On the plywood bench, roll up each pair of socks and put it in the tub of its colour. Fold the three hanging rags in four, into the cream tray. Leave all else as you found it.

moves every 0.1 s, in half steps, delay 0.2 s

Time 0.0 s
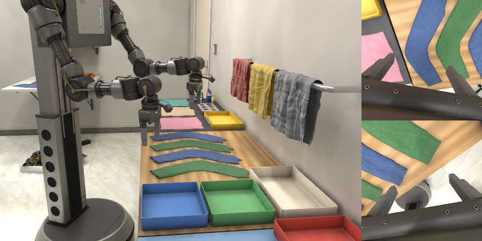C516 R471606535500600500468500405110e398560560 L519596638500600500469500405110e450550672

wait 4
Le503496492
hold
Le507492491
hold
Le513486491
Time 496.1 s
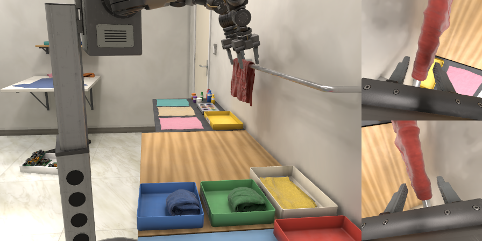C516 R578539600526595516595472512048e542458533 L573539644528596499405528488040e494457657

hold
R498500500500500500487 L500500498500500500487
R500500500
hold
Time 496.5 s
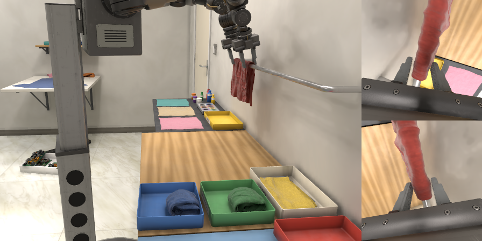C516 R578539600526595516595472512027e542458533 L573539644528596499405528488027e495457657

hold
hold
R498500498500500500490 L498498500500500500490
hold
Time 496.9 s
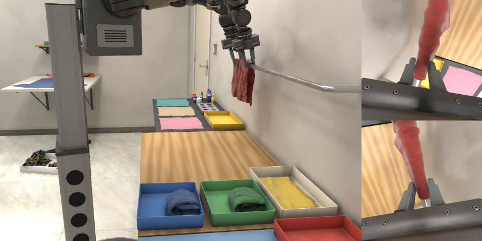C516 R578539600526595516595472512027e542458533 L573539644528596499405528488027e495457657

hold
R500500500
hold
hold
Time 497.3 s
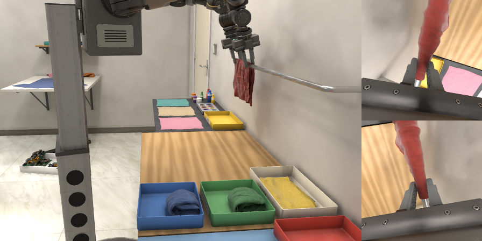C516 R578539600526595516595472512022e542458532 L573539644528596499405528488021e494457657

hold
hold
hold
hold
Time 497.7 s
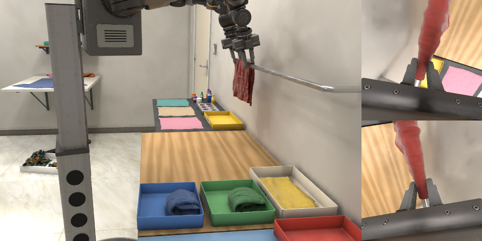C516 R578539600526595516595472512022e542458533 L573539644528596499405528488021e494457657

R500498500 L498500500498502500500
R498496500498502500500 L498498500498502502500
R498494500 L498496500
R498492498 L496494500
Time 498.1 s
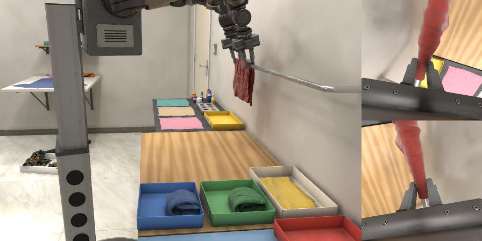C516 R578539600525595516595473512021e541458533 L573539644528596498405528488020e494457657

R498492498 L496492500
R496490498502500498505e501486494 L496490500500500500505
R496490498 L496488500
R496488498500500498492 L494486499500500500492
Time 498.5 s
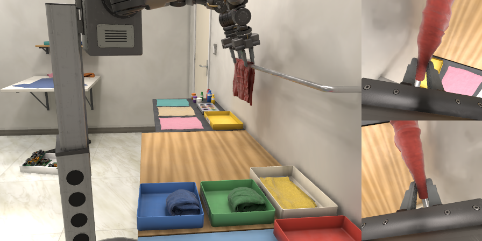C516 R577538600526595515596473511021e541457533 L573538644527596497404527489020e494457657

R496490498500500500504 L494486499
R498494498500500500490 L496488500502500500490
R500498498500500500496 L498496500
R502496500500500500493 L502500500500500500496
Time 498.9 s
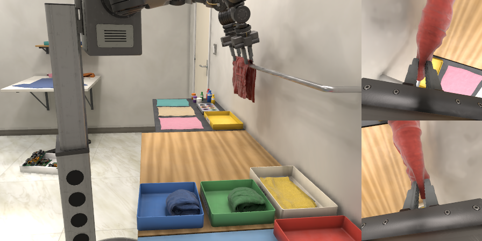C516 R577536599526595515595472511013e541455532 L572536644528596497405528489011e494456658

R500496500 L500498500
R498494500500500500494 L496498500
R496494500500500500494 L496496500
R498494498 L498494500
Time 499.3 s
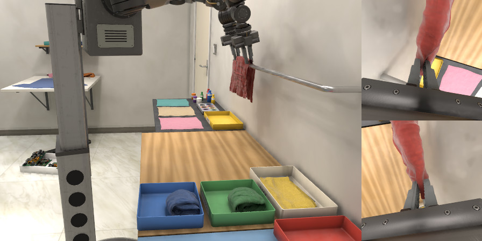C516 R577535599526595516595472511011e541454532 L572535644528596498405528489008e493455658

R498494498 L498494500
R500494498 L498496500
R498494500 L498496500
R498494500 L498494500500500500495
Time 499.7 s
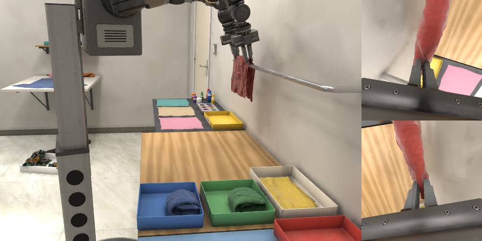C516 R576534599526595516595472511011e541454531 L572534644528596498405528489005e493454658

R496494500 L498494500
R498492498 L498492500
R496490498 L496490498
R496488498 L496488498
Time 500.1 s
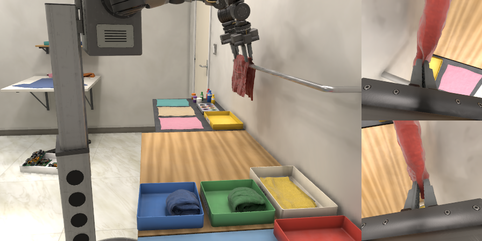C516 R576533599526595515595472511011e541453531 L571533644528596498405528489002e493453658

R496488498 L496486500
R496486498 L496486502
R496486498 L494486501
R494486497 L494488499
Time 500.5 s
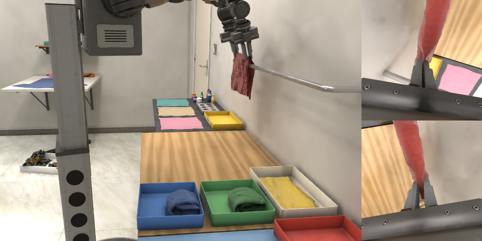C516 R576531599526595516595472511011e541451530 L571531644528596498405528489002e492452659

L496490500
R498496500
hold
hold
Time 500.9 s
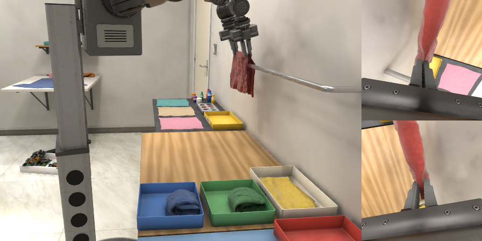C516 R575529598526595516595472511011e541450530 L570529644528596498405528489002e491451659

hold
L500500500
hold
hold
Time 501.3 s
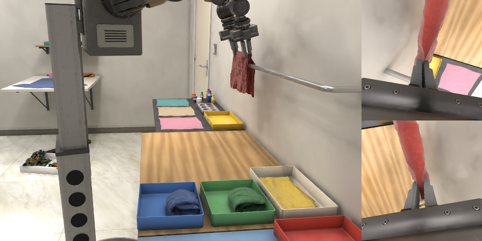C516 R575529598526595515595472511011e541450530 L570529644528596498405528489002e491451659

hold
hold
hold
hold
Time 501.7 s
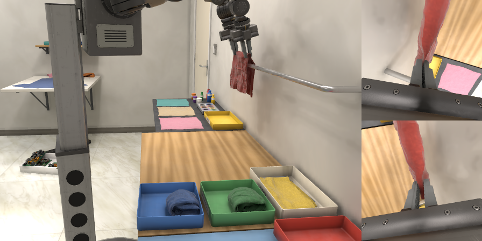C516 R575529598526595515595472511011e541450530 L570529644528596498405528489002e491451659

hold
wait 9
R500496500 L500498500
R496484498 L496484500500502500500
R492468497 L492468497
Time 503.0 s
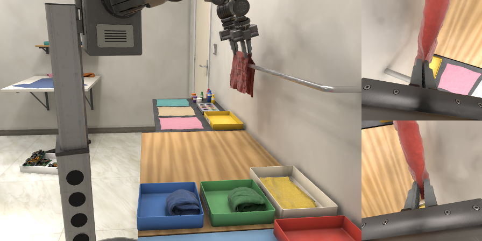C516 R575529598526595515595472511011e541450530 L570529644528596498405528489002e491451659

R484448494498502500500 L486446497
R479436492 L479436492502500500500
R473432491498502500500e481444492 L473432491
R469440487e479440490 L469438487
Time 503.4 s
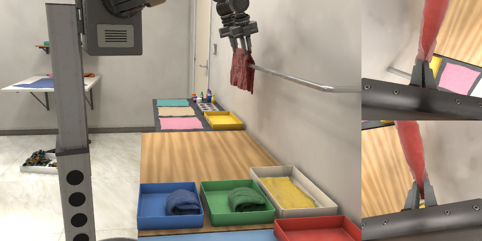C516 R574522598526595515595472511011e539445529 L569522644528596498404528489002e489446660

R467452487498502500500e479446488 L467452487
R463462484e483454486 L465462487500502502500
R458470482496502500500e481454484 L459472484
R450476477e484456480 L452476479502502502500
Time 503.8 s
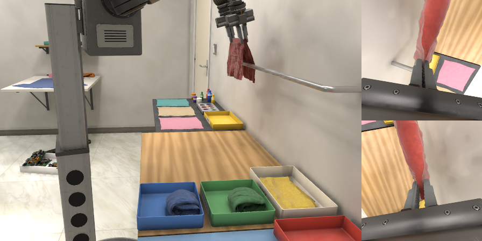C516 R567512596527595514595472510011e536435527 L563511642528596498405528490002e484439662

R440480472496504502500e482456480 L444480473502502500500
R435482468e482456476 L439482468
R433484463496504500500 L439486466500504500500e468474517
R435490464496504500500 L443488464e467464507
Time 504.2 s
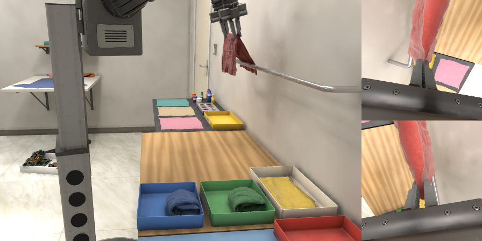C516 R558507591527596511596472509011e532426523 L554507638528596499404528491002e479435666

R441498464498506500500 L447498465500506502500e474468503
R445506465498506502500e489478485 L451506463500506502500
R445516465498506502500e483474490 L453516463500506500500
R443522462496508500500 L455522462500506500500
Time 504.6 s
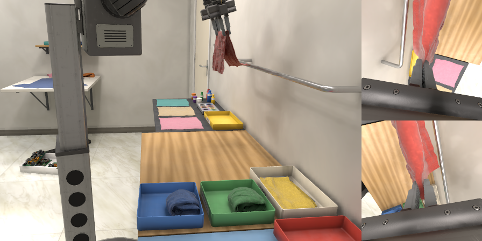C516 R546506584528596509596472506011e531421519 L543506631528596499404528494002e473430667

R442532460496510500500 L455530462502508500500
R444536460498510500500 L460536460502510500500
R452542461498510500500 L470542459500510498500
R462544460498510500500 L478544460500510498500
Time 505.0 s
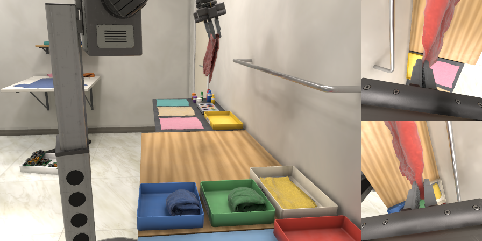C516 R535510577528596505596471501011e529419519 L534510624528596498404528499002e473431668

R476544461496510500500 L492544463500510498500
R485544464496510500500 L501544464502510500500
R493544465498510498500e509516509 L510544463502510500500
R496546463498510498500 L512546463502510498500
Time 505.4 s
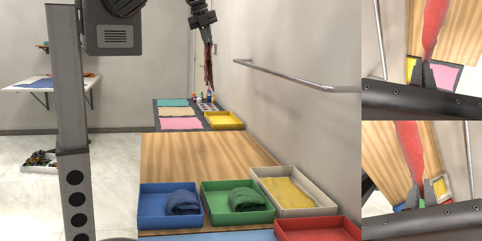C516 R528518570529596502596471496011e531422521 L530518617529596497405529505002e478436667

R499548464498510500500 L516548463500508498500
R499550464496512500500 L516550461500510498500
R501554464496512500500 L518552462500510498500
R501554466496510500500 L518554464500510498500
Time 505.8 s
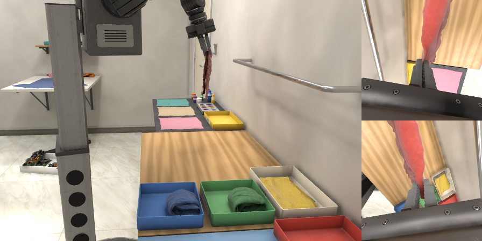C516 R527527563530595499595470490011e534427522 L533527610529596496405530511002e485441662

R501554468498510500500 L517554466500510498500
R501556468498510500500 L517556466500510498500
R503554470500510498500 L517554468500508498500
R503554472500508500500 L517556469500508500500
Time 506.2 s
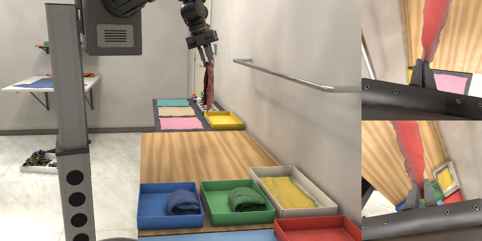C516 R528538557530595494594469483011e537435524 L536538603530595494406530517002e492449657

R506554475500508500500e516542506 L519554472500508500500
R508556477500508500500 L521554474500510500500
R512556479500508500500 L525554474500508500500
R514554479500508500500 L526556476500508500500
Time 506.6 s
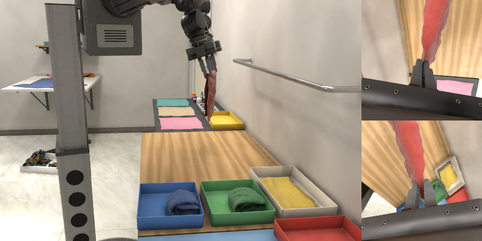C516 R528547552530595493593469478011e540442525 L539547597530595493407530522002e496456653

R516556479500508500500 L526556476500508498500
R516556479500506500500 L526554478500508498500
R515546485500506500500 L522546482
R511534489 L517534490500504500500
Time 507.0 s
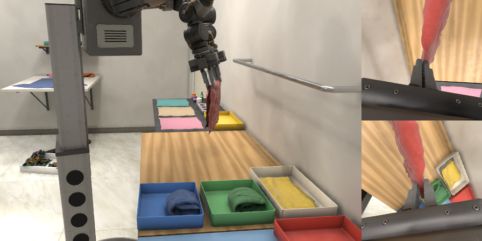C516 R531559547529595491591469473011e545454524 L545559592529595491409531528002e501467647

L509518495
R500506498 L502506498
hold
hold
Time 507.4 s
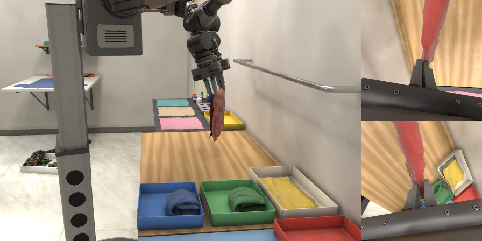C516 R533565546529595490591469471011e546458523 L548565590529595490410531530002e502471645

R500500500
hold
hold
L500498500
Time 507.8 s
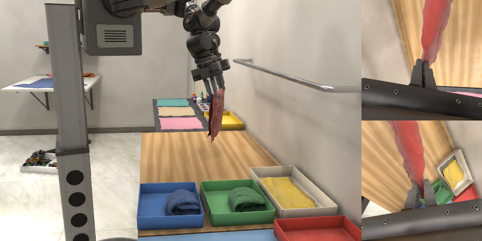C516 R533565546529595490591469471011e546458523 L548565590529595490410531530002e502471645

hold
hold
hold
hold
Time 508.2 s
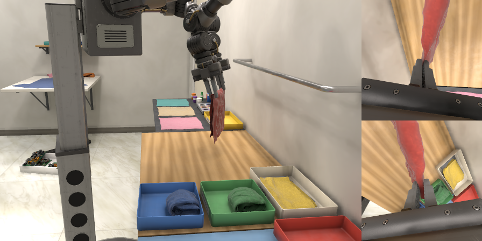C516 R533565546529595490591469471011e546458523 L548565590529595490410531530002e502471645

hold
hold
hold
hold
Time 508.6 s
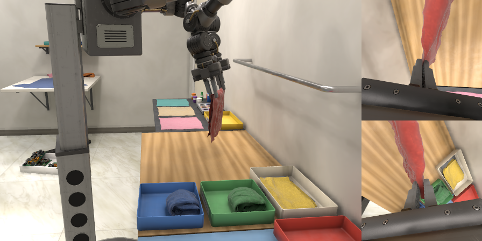C516 R533565546529595490591469471011e546458523 L548565590529595490410531530002e502471645

hold
hold
hold
hold
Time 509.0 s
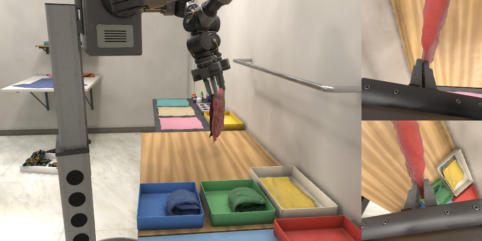C516 R533565546529595490591469471011e546458523 L548565590529595490410531530002e502471645

hold
hold
hold
hold
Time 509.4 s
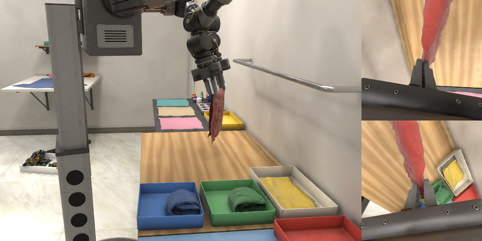C516 R533565546529595490591469471011e546458523 L548565590529595490410531530002e502471645

hold
hold
hold
R500508500500502498500 L500508498
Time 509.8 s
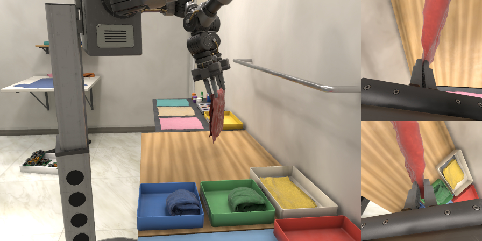C516 R533565546529595490591469471011e546458523 L548565590529595490410531530002e502471645

R500516500 L502518498
R502528498 L502530498e505514490
R504536498 L502536500e507522491
R504540498 L502540498e505528494
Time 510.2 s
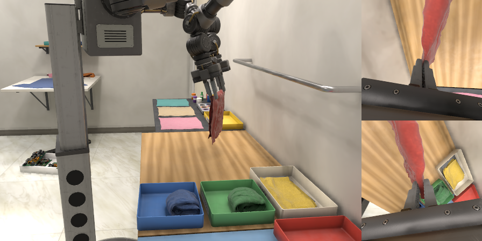C516 R533568546530595490590469470011e546461524 L548568590529595490410531530002e503473645

R502540500 L500542498e502532496
R500540500 L500540498
R498540500 L498540500
R500540500 L500538502
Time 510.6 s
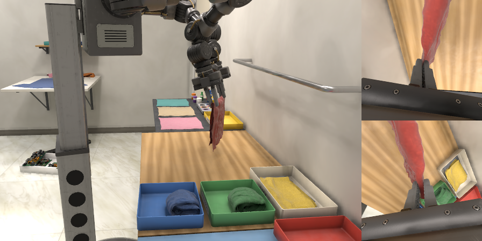C516 R534576545530595490590469470011e547468525 L548576590529595490410531530002e503478643

R500538500 L500538500
R498538502e505550492 L498538500
R492538501e505552492 L492540501
R488540503e498550502 L487538505
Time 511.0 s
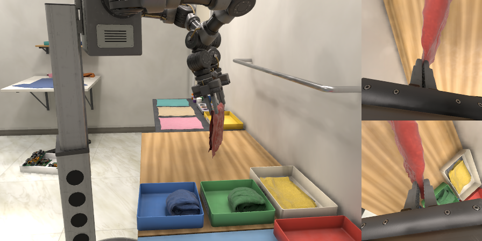C516 R534583546530595490590469470011e548476525 L548583590529595490410531530002e503484642

R483538504 L483538506
R479536508 L479536508
R477530508 L479530508
R473528507 L475528508
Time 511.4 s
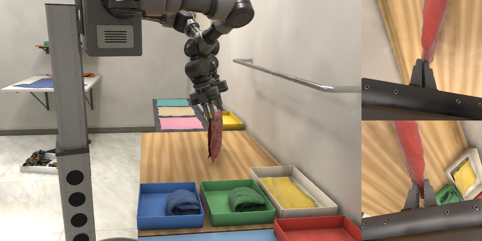C516 R531591546530595490590469470011e547484526 L546591591529595490410531530002e503489643

R473524509 L471524507
R469524509 L467524509
R467522511 L465524511e491512513
R465524511 L467522511
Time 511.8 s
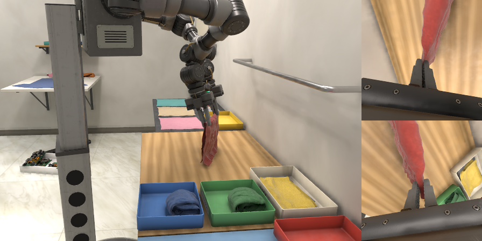C516 R527595548530595490590469470011e545489529 L541595592529595490410531530002e501492645

R467524511 L467524511
R467526509 L469526511
R471524509 L469526509
R471526509 L471524509
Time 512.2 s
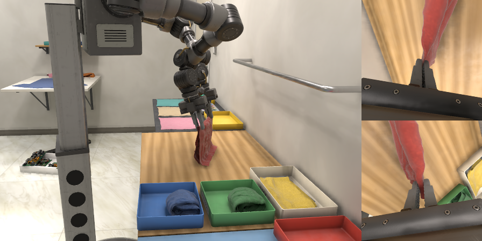C516 R520600550530595490590469470011e540496535 L534601594529595490410531530002e499496649

R471526509 L469526509
R469528509 L471528509
R471526509 L473528509e482530516
R471528509 L473528507e476540518
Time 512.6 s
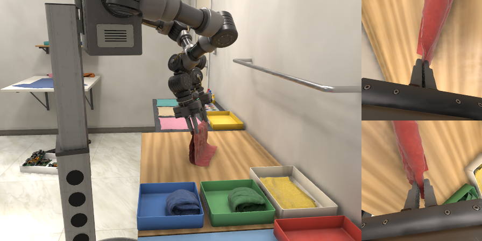C516 R514606552530595490590469470011e536501539 L529606596529595490410531530002e496500651

R473528509e482544500 L471528507
R473528507e482548496 L471528509
R473528507e482540502 L471528509
R471528507 L473528509
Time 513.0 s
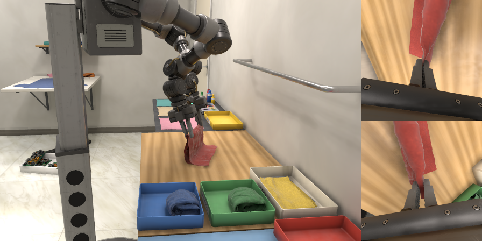C516 R509611554530595490590469470011e532509540 L523611598529595490410531530002e492507655

R471528509 L471528507
R471528509 L471528509e475532514
R473528509e478536502 L471528509e466540519
R473530507e479544492 L473528509
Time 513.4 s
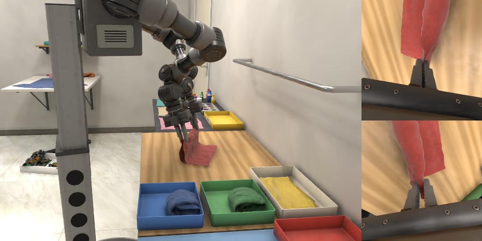C516 R503616555530595490590469470011e527515542 L518617600529595490410531530002e489511657

R473530507e476544494 L475530508
R475530508 L475530508
R475530508 L475532508
R475532508e474534497 L475532508500500498500
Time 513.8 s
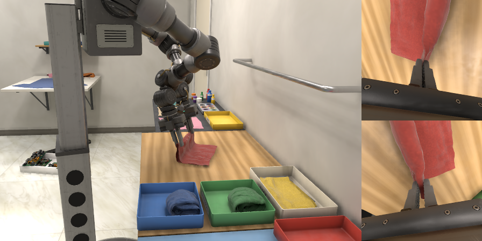C516 R498622557530595490590469470011e522523542 L513622601529595490410531530002e484517659

R477534508e475542488 L477534506e471534507
R479534506500500498500e473542489 L479536506e463540510
R482534504e471542489 L481534506500500498500e463538510
R477530508500500496500e467540493 L477530508498500496500e471528509
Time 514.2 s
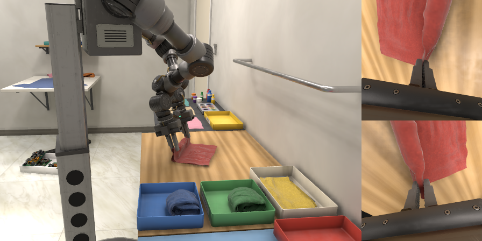C516 R494629559530595490590468470011e517530540 L508629603530595490410531530002e479523661

R473528507e462536496 L473526509e475520510
R473520507498498496500e466528501 L473520507498500496500e473518511
R479512506e472520501 L479512506e473516511
R487506505e484514500 L487506505
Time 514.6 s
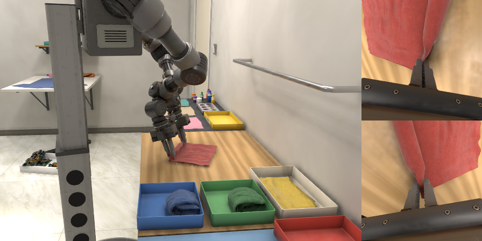C516 R489634560532594490589466470011e511536540 L504634604532594490410533529002e473528663

R496502502
hold
hold
hold
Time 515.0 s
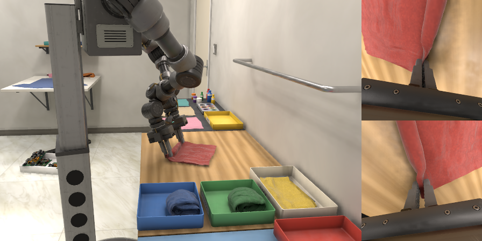C516 R488635561533594490589466471011e509538540 L503634605533594489411534529002e471529664

hold
R500498500500502500510 L500502500500500500513
R500498500500502500517 L500500500500500500526
R500496500
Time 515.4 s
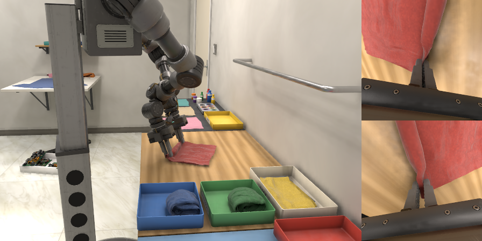C516 R488635560533594489589466471011e509538540 L503635605533594489411534529002e471529664

R500496500500500500507 L500496498500500500523
R500496500
R500494498 L500492500
R502482498502498502500 L498482502502498504500
